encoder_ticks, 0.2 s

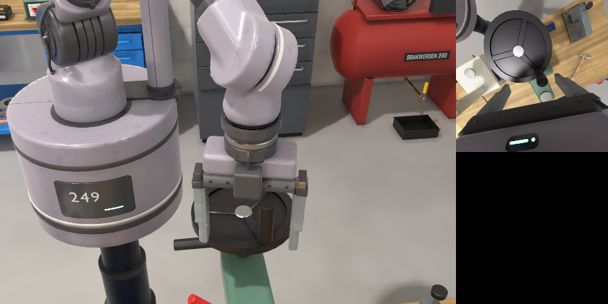R joints -31 32 93 -18 65 27, 451 255 1392, 0 0 -100, 24 97 0, 110. Torso joints 529. Camera 945 172 1883, -81 9 -58, 12 99 -1
1692,2408,3109,1848,2783,2360,110,529

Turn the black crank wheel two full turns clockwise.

1693,2404,3114,1849,2781,2060,110,529
